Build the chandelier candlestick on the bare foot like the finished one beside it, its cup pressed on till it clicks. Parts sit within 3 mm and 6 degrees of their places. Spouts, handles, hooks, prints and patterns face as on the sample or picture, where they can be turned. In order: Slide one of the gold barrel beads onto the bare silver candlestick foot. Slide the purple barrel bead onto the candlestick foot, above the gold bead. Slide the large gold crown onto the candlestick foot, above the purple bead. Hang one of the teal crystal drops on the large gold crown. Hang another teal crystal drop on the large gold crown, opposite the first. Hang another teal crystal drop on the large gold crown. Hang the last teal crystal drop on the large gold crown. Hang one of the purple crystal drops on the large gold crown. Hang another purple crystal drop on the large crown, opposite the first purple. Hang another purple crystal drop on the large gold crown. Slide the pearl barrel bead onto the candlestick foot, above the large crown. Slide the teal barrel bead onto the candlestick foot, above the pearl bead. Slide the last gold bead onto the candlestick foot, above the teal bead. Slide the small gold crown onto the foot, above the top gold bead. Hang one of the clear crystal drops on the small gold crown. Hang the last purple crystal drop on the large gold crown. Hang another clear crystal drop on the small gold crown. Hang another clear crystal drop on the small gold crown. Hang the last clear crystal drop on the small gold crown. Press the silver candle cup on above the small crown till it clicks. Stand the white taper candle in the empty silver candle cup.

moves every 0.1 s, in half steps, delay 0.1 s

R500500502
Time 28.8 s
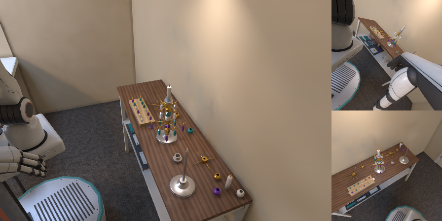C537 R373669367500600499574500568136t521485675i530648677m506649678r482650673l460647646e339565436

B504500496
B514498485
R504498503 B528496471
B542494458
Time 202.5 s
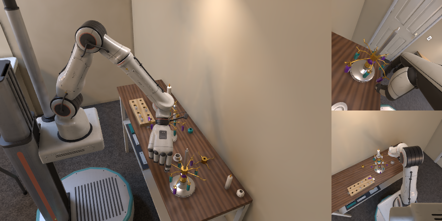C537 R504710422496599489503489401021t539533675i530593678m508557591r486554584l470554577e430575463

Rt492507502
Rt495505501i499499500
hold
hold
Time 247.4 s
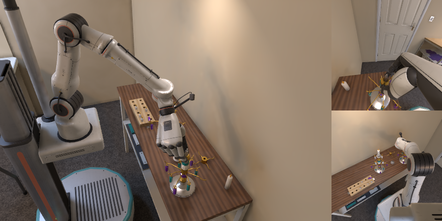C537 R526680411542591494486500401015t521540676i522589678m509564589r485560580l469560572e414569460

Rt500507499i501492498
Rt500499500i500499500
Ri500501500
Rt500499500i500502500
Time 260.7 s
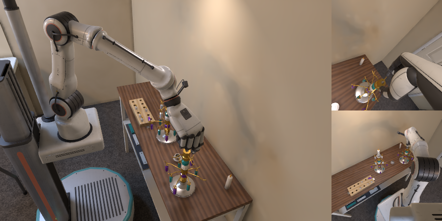C537 R527664411500600499570499429024t521535676i521599678m509561605r486557593l470556584e406567458

R474478542498510500500
R464490554498512500500
R456502564498514502500
R448514576500518502500
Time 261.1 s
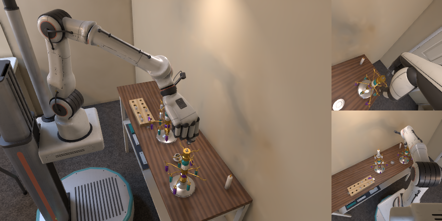C537 R522659419500600497565498424024t521535676i521599678m509561605r486557593l470555585e399565461

R446524585500520502500
R443532589498520502500
R440540596499520504500
R439546600499522504500
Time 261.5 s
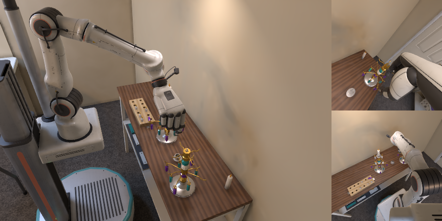C537 R510664437500600496554497416024t521535676i521599678m509561605r486557593l470555585e391565463

R439548600501522506500
R438552605501524506500
R440556604501524506500
R442558604501524506500
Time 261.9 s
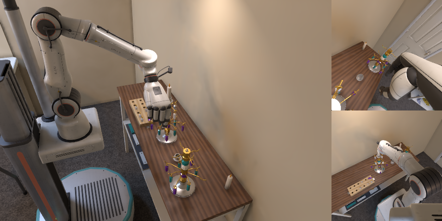C537 R497674459498600495538496408024t521535676i521599678m509561605r486557593l470555585e392565465

R442560606501524506500
R448558605501524506500
R450558604504526507500
R454556601504524507500
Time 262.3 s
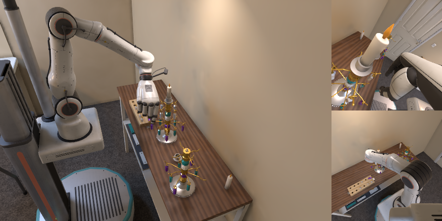C537 R485686482496600494521495402024t521535676i521599678m509561605r486557593l470555585e402566472

R457558599503524505500
R460556594503524505500
R461552590503522505500
R468546582503520505500
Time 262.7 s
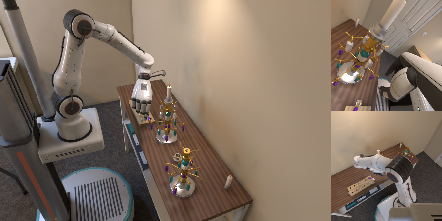C537 R476698503492600495503495400024t521535676i521599678m509561605r486557593l470555585e414572486

R472542573503518505500
R476538560505516505500
R480530549505514503500
R486520533504510501500
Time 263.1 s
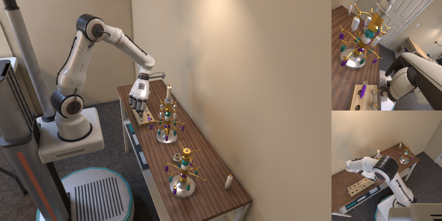C537 R469707520489599496489495401024t521535676i521599678m509561605r486557593l470555585e421578498

R491510518
R495504505
R500500500502500502500
hold
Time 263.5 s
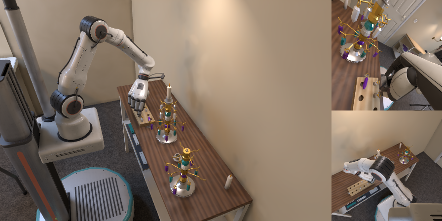C537 R467710525489599497485496401024t521535676i521599678m509561605r486557593l470555585e422581501

hold
hold
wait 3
R499498496
hold
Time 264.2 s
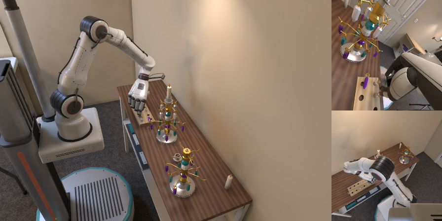C537 R467710525488599498485496401024t521535676i521599678m509561605r486557593l470555585e422581501

hold
hold
Rt509507501i506493500m499498490r500498492l501499494
hold
Ri505494500m499498491r500498492l501499494
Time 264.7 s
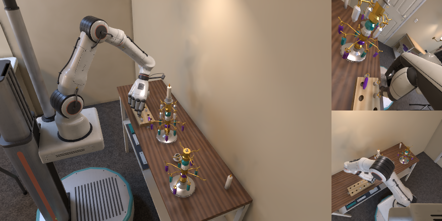C537 R467710525488599498485496401022t523536676i523597678m509561603r486556592l470555583e422581501

Ri504498500m499497493r500498496
hold
hold
hold
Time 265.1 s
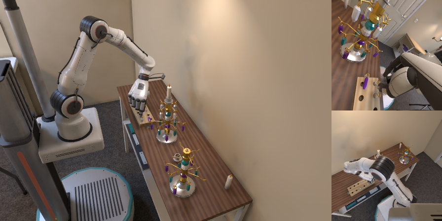C537 R467710525488599498485496401011t530542677i530591678m508557591r487554584l470554577e422581501

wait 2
R500502498
R500508498
R500518498
R498526498
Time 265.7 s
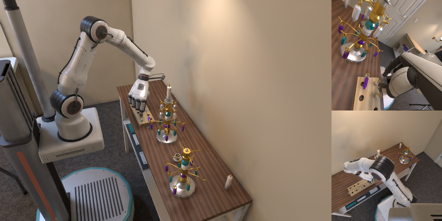C537 R467711525488599498485496401011t530542677i530591678m507557591r487553584l470554577e423581501

R498534498
R500538498
R499534496
R499526496
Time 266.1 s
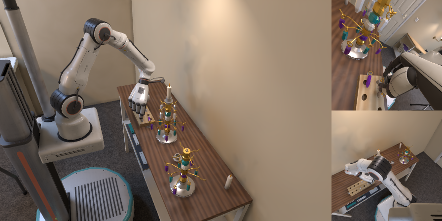C537 R467718525488599498485496401011t530542677i530591678m507557591r487553584l470554577e425584505

R500514498
R500506498
hold
hold
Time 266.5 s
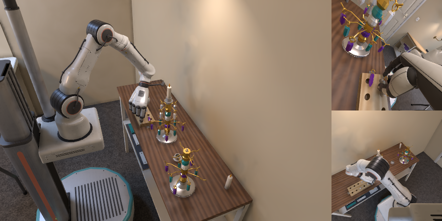C537 R467723525488599498485496401011t530542677i530591678m507557591r487553584l470554577e427586506

hold
Rt500509500i500491500
hold
hold
hold
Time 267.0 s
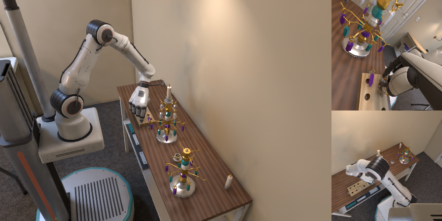C537 R467723525488599498485496401002t530548677i530585678m507557591r487553584l470554577e427586506

Rt499502500
Rt498503499i499498499
Rt498504499
Rt499504498i499497499
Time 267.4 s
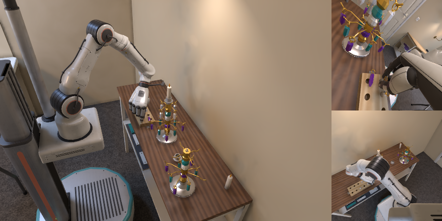C537 R467723525488599498485496401000t529550677i530583678m507557591r487553584l470554577e427586506

Rt500504498
Rt501504498i500496499
hold
hold
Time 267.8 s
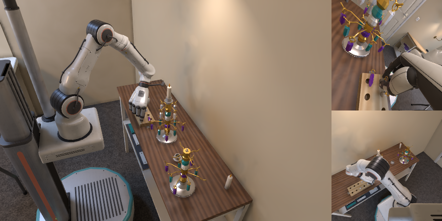C537 R467723525488599498485496401000t528551676i529583678m507557591r487553584l470554577e427586506

R500496498
R500492498
R500484498
R498478498
